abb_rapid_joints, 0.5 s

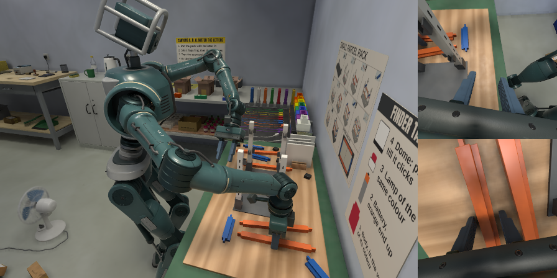R joints 71 62 -94 77 -94 68 36, 474 -440 23, 0 0 -100, 36 93 0, 41. L joints 108 -3 -123 89 -25 35 100, 349 -169 170, -30 -54 -78, -80 59 -10, 41. Torso joints 422. Base. Camera 242 -948 645, 6 89 -45, 100 -8 -3
T_ROB_R: MoveAbsJ [71.2,62.5,-93.7,76.9,-94.1,68.4,36.5], vmax, fine, tool0;
T_ROB_R: g_MoveTo 41.0;
T_ROB_L: MoveAbsJ [107.8,-2.6,-122.5,88.5,-24.8,35.4,100.2], vmax, fine, tool0;
T_ROB_L: g_MoveTo 40.8;
Set_torso [421.8];
Set_base [0.0,0.0,0.0];

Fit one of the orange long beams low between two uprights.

T_ROB_R: MoveAbsJ [70.9,62.6,-93.6,76.9,-93.9,68.0,36.1], vmax, fine, tool0;
T_ROB_R: g_MoveTo 1.0;
Set_base [0.0,0.2,0.0];
